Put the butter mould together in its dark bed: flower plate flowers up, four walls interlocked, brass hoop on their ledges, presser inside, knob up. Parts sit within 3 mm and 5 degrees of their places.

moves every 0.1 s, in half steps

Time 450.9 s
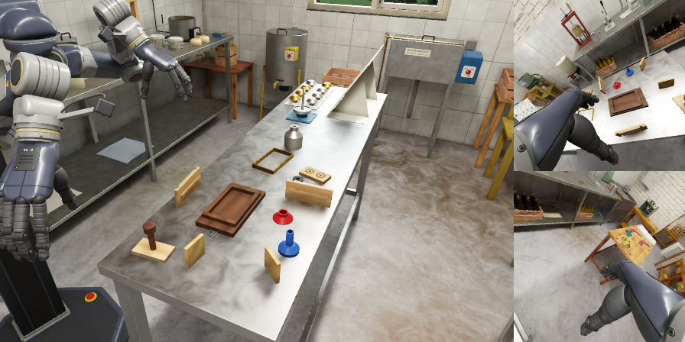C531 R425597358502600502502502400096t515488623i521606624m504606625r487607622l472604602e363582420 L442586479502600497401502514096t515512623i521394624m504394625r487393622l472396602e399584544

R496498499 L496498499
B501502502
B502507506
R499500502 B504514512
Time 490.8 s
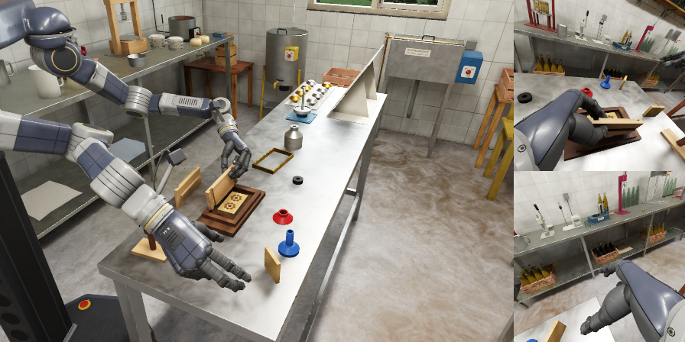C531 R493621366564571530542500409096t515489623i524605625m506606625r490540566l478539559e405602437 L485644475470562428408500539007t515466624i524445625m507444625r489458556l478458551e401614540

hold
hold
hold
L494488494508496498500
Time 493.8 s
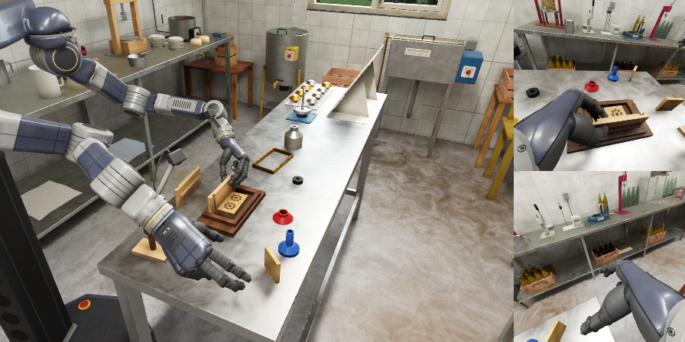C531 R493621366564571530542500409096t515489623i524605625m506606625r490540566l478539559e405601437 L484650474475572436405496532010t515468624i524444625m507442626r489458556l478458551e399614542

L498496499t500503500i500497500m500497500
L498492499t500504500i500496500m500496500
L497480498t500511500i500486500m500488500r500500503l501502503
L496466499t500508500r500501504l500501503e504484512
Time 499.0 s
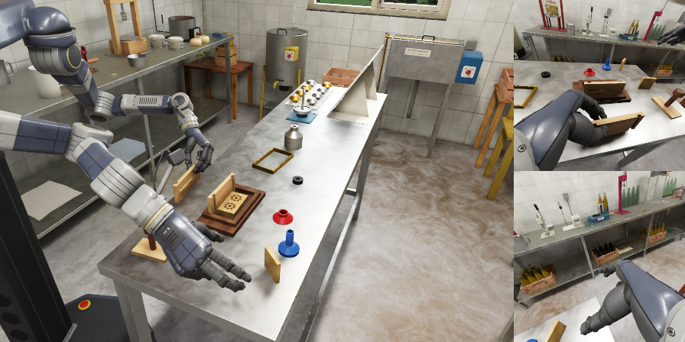C531 R493621366564571530542500409096t515489623i524605625m506606625r490540566l478539559e405601437 L455647489477572434405500532006t515466624i524445625m506445625r490460561l479460555e366621545

L517414489t502479492i498511495r500499497l500500498
L535410480497502501500t502481493i498510496m499509496l500499498
L555418471494504501500t502482493i498509496r500499497l500499498e582458525
L573438462492504502500t502483494m499508496l500499498e598458514
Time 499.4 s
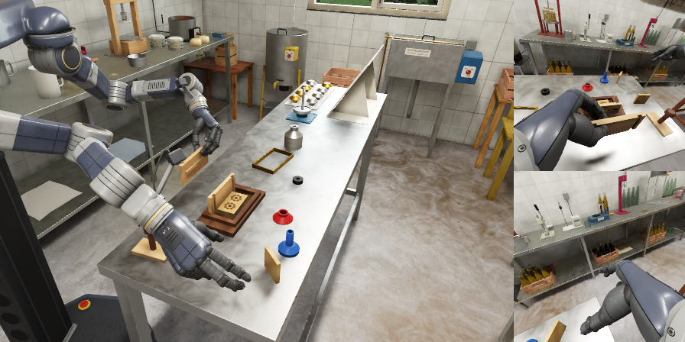C531 R493621366564571530542500409096t515489623i524605625m506606625r490540566l478539559e405601437 L465629485475570433406500535007t515466624i524445625m507444625r490459558l478459553e379613551

L586456456492504502500i498508497r500499498l500499498e606464496
L593476453493504503500t502484494e606470477
L594492452493504503500r500498499e602474462
L590514454492504502500e592480451
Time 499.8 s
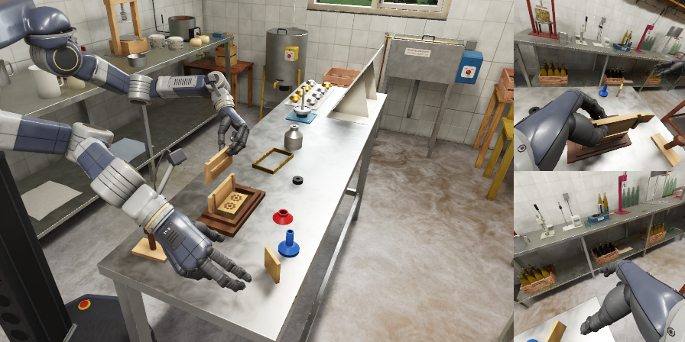C531 R493621366564571530542500409096t515489623i524605625m506606625r490540566l478539559e405601437 L486625475470566431408499539007t516466623i524444625m507445625r490458556l478458551e402606547

L585536458492504502500e583486442
L564560468t502482493i498509496
L543576478497502501500
L521568490
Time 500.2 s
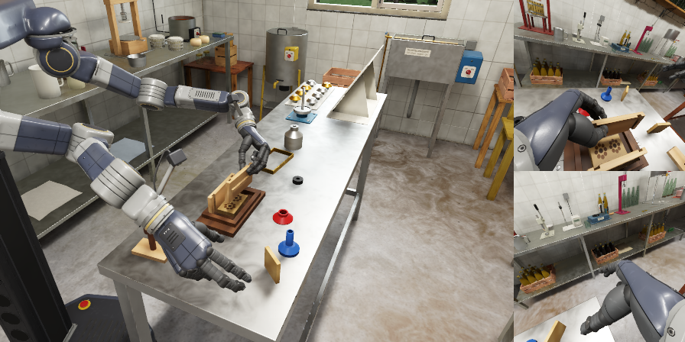C531 R493621366564571530542500409096t515489623i524605625m506606625r490540566l478539559e405602437 L498636468467563429409500541007t516466623i524445625m507445625r490457556l478458551e416605535

L504546498t503481493i498510496m499509496
L497524501t503480493
L496512499t503479492
hold
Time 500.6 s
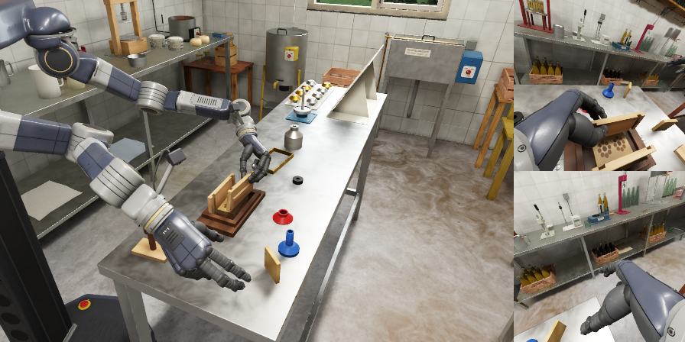C531 R493621366564571530542500409096t515489623i524605625m506606625r490540566l478539559e405602437 L499643468468563429409500541007t516466623i524444625m506445625r490457556l478458551e417607532

Lt503480493i497511496
hold
hold
Lt502481493i498510496m499508496
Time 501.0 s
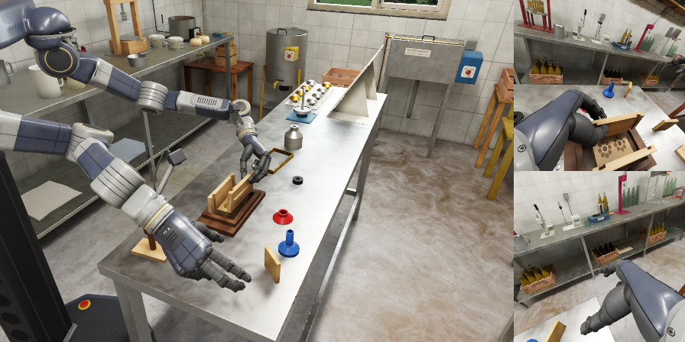C531 R493621366564571530542500409096t515489623i524605625m506606625r490540566l478539559e405602437 L499643468468563429409500541007t516466624i523444625m506445625r490457556l478458551e416607532

Lt502482494
Lt502483494m499507497
Li499509496m500507497
hold
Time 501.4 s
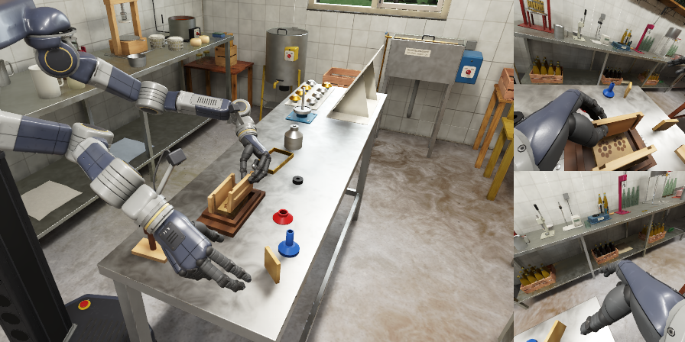C531 R493621366564571530542500409096t515489623i524605625m506606625r490540566l478539559e405602437 L499643468468563429409500541007t516466624i523444625m506445625r490457556l478458551e416607532

Lt502484494
hold
L496500499497500493500
L493500500495500485500t502482493i498510496m499508496
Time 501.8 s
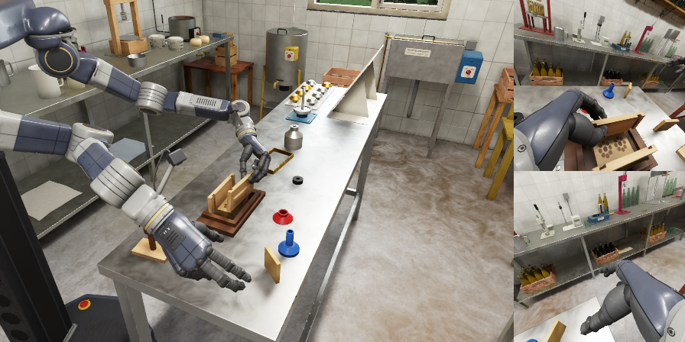C531 R493621366564571530542500409096t515489623i524605625m506606625r490540566l478539559e405602437 L499644468470563428409503541007t516466623i524445625m506445625r490457556l478458551e416608532

L490498501494498480500
L487498501493498474500t502481493
L486500500491500470500t503480493
L486502500489500469500i497511496m500509496e468532494
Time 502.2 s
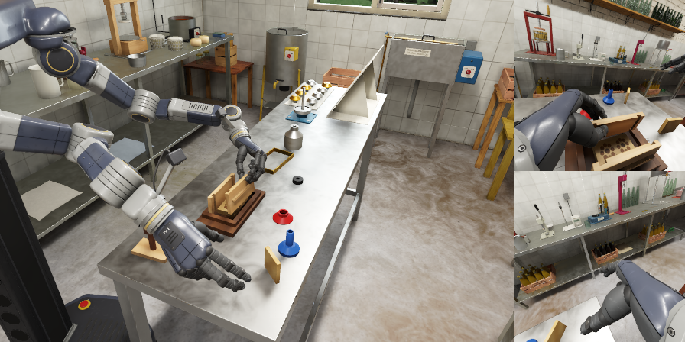C531 R493621366564571530542500409096t515489623i524605625m506606625r490540566l478539559e405602437 L497644469483563425412524540007t516466623i524445625m506445625r490457556l478458551e409615532

L487502501491500470500e469528492
L488502500492500473500m499508496e476526486
L491500499494500480500
L493500500496500488500t502482494i499510496
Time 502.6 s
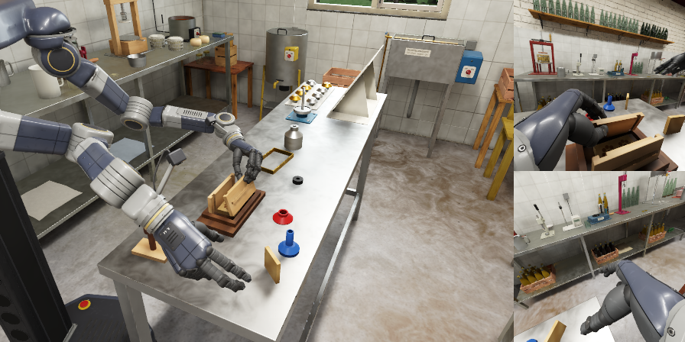C531 R493621366564571530542500409096t515489623i524605625m506606625r490540566l478539559e405602437 L496644469494562422417541538007t516466623i523444625m506445625r490457556l478458551e403621530

L496498499497500493500
Lt502483494m500507497
L497498498i498509496
Lm500506497
